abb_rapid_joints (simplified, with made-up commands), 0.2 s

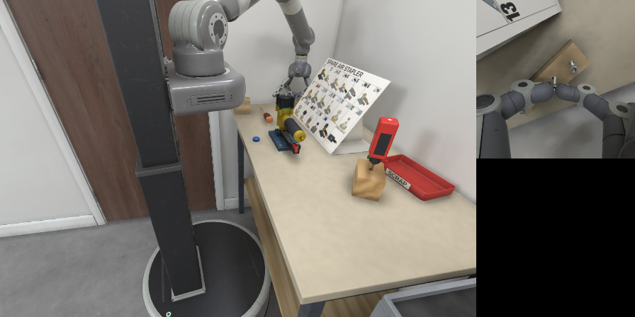R joints -40 64 -3 66 -12 59 -123, 605 428 885, 0 0 -100, -80 60 0, 1, tips 0 -15 158, 30 113 166, 0 10 160, -30 113 166. Torso joints 861. Base. Camera -32 -681 1295, 22 81 -54, 96 -28 -1
MoveAbsJ [-40.0,63.8,-3.3,65.8,-12.0,59.0,-122.5], v10, fine, tool0;
g_MoveTo 1.4;
Set_thumb [0.0,-14.5,158.3];
Set_index [30.3,112.7,166.4];
Set_middle [0.0,10.2,160.3];
Set_ring [-30.3,112.9,166.1];
Set_torso [860.5];
Set_base [0.0,0.0,0.0];

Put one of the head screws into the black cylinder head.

MoveAbsJ [-40.0,62.6,-3.3,66.1,-12.5,60.2,-122.9], v80, fine, tool0;
g_MoveTo 0.0;
Set_thumb [0.0,-9.4,154.6];
Set_index [30.3,104.6,171.5];
Set_middle [0.0,2.3,155.6];
Set_ring [-30.3,104.9,171.0];
